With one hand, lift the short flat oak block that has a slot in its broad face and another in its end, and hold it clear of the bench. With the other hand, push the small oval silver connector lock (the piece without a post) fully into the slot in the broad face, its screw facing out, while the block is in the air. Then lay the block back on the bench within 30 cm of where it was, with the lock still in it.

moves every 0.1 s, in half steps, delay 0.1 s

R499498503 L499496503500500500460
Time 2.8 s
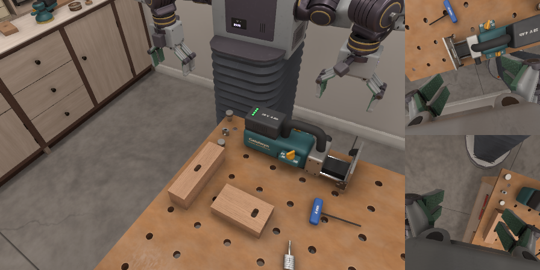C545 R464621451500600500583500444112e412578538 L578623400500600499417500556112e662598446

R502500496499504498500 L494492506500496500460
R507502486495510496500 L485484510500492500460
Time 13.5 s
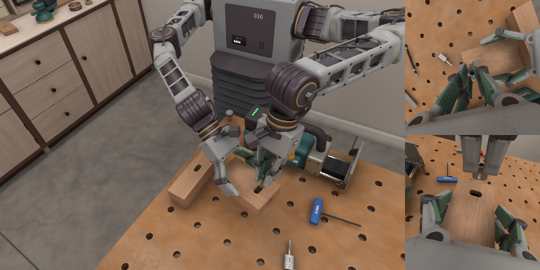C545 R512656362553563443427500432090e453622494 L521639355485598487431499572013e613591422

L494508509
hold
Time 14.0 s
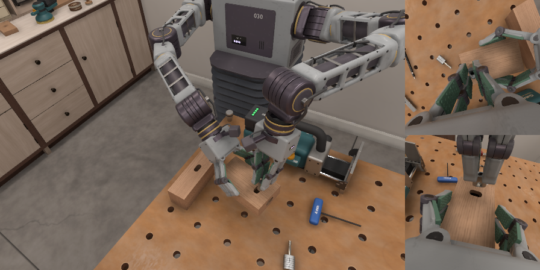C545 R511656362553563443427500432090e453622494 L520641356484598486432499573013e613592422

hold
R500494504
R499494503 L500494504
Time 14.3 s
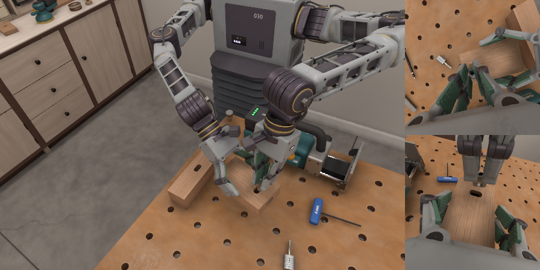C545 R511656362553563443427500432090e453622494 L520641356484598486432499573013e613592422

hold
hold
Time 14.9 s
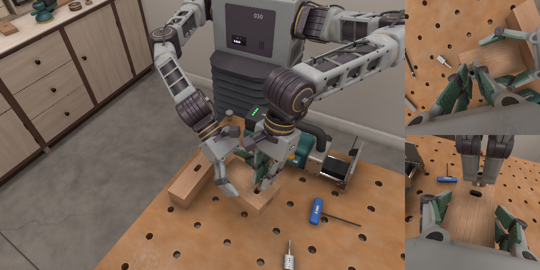C545 R511656362553563443427500432090e453622493 L520641356484598486432499573013e613592422

L499496506
L495500508499500498500
L491502508501498497500
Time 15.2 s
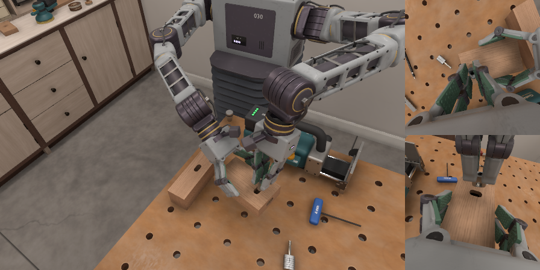C545 R511656362553563443427500432090e453622493 L520641356484598486432499573013e613592422

L491504508501498497500e476494496
L493504507501498497500
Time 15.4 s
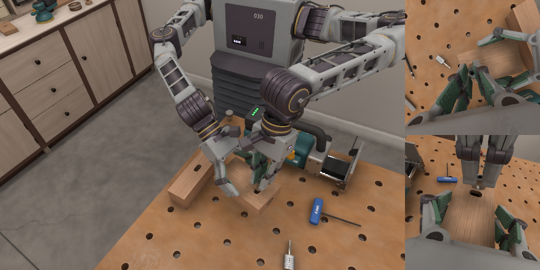C545 R511656362553563443427500432090e453622493 L519642356486598486431500572013e612592422

L494502509501498497500
L495504508
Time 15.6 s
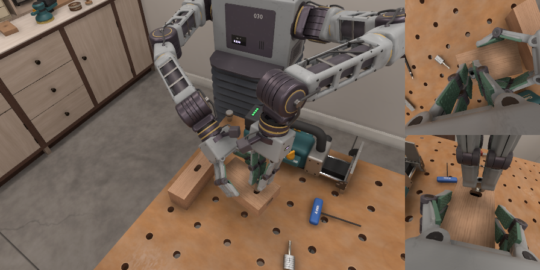C545 R511656362553563443427500432090e453622493 L518643357487598486431500572013e611591422

L499504506
L499506503
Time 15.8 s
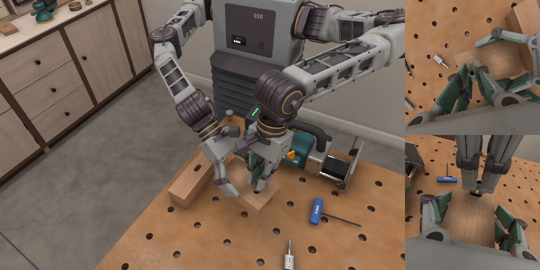C545 R511656362553563443427500432090e453622493 L518644357487598487430501572013e610591422

L502506503
L500504504502500496500
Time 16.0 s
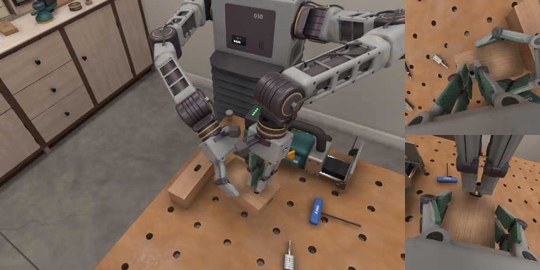C545 R511656362553563443427500432090e453622493 L518645357487598487430500572013e610592421

L500500504506500494500
L498500504510500489500
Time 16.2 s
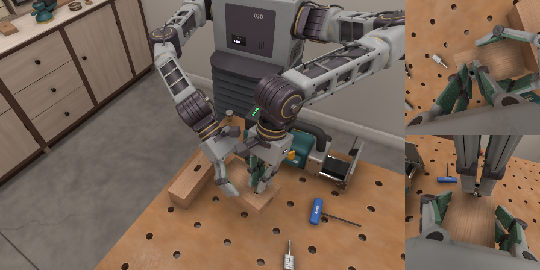C545 R512656362553563443427500432090e453622493 L518646357489599488430501572013e609592421

L497502502512500485500
R499494506500500500500 L494504499514500484500
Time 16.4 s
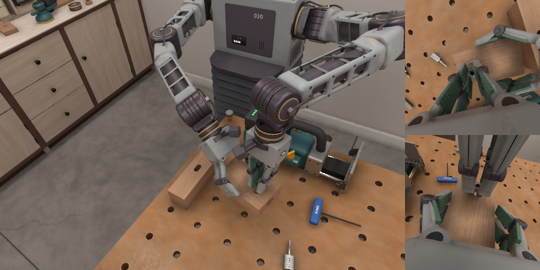C545 R512656362553563443427500432090e453622493 L518646357493599492430501572013e606592421

L494504499513500487500
L497504502509500492500
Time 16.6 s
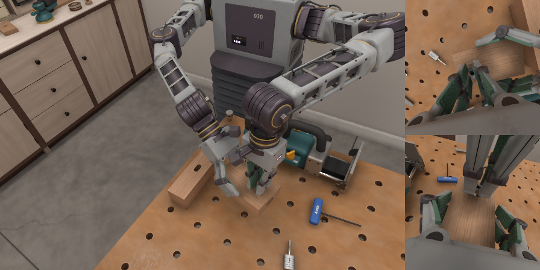C545 R511656362553563443427500432090e453622493 L517647356498600498430501572013e600592420

L499506503504500495500
L500506504
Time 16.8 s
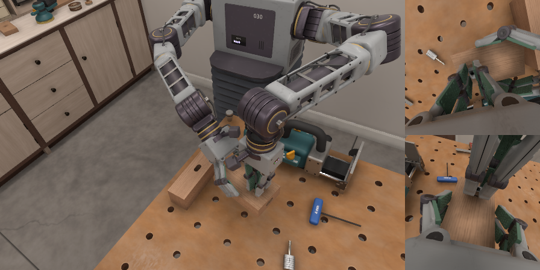C545 R511656362553563443427500432090e454622493 L517648356501600500430501572013e596593419

R500494504 L500508504501500497500
L500506504
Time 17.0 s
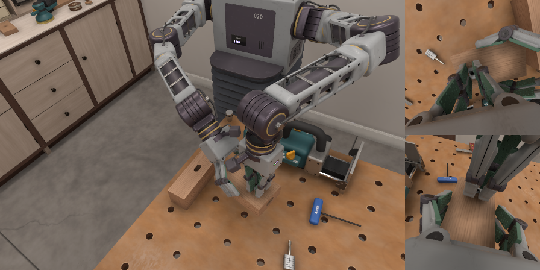C545 R512656362553563443427500432090e453622493 L517649356502600501430501572013e596593419

hold
hold
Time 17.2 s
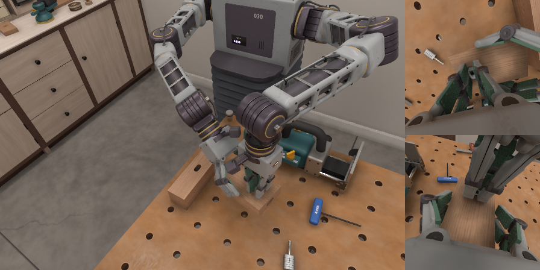C545 R512656362553563443427500432090e454622493 L517650356503600501431501572013e595594419

hold
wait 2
L499496503500500500512
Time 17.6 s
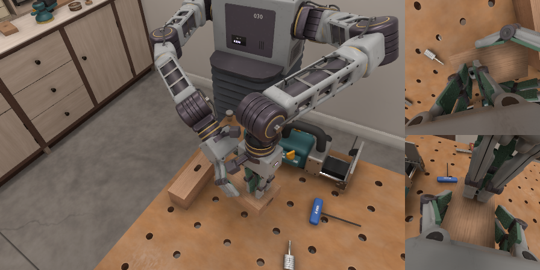C545 R512656362553563443427500432090e454622493 L517650356503600501430501572013e595594419

hold
hold
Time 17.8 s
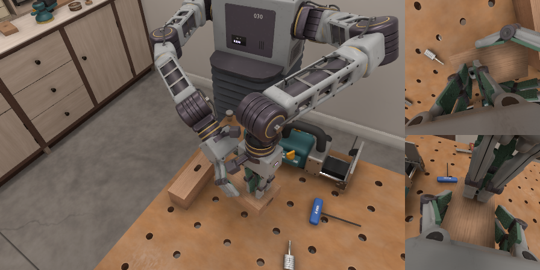C545 R512656362553563443427500432090e454622493 L517650356503600501430501572018e595594419

hold
hold
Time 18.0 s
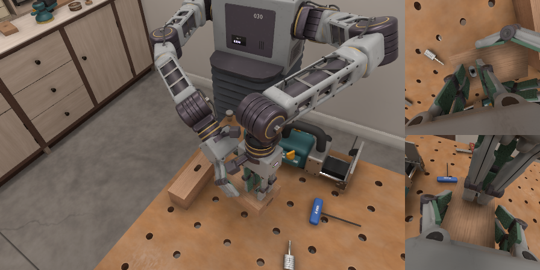C545 R512656362553563443427500432090e454622493 L517650356503600501431501572025e595594419

hold
R499496506 L502488503
R499498506 L504480500
R498506504 L515470490
